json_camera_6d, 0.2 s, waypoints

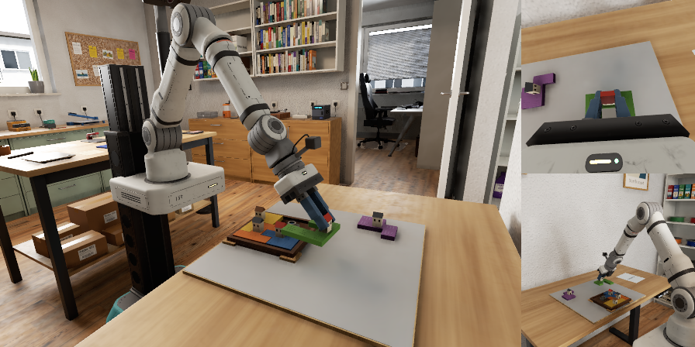R 136 99 611, 54 82 -16, -59 24 -77, 21. Base. Camera 368, -4 -96 -27
{"arm": {"position": [0.136, 0.099, 0.611], "rotation": [0.595, -0.512, -0.620, -0.592, 0.242, -0.768], "gripper": 0.021}, "base": [0.000, 0.000, 0.000]}

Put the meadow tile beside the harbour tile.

{"arm": {"position": [0.134, 0.094, 0.627], "rotation": [0.659, -0.543, -0.520, -0.451, 0.268, -0.851], "gripper": 0.000}, "base": [0.000, 0.000, 0.000]}
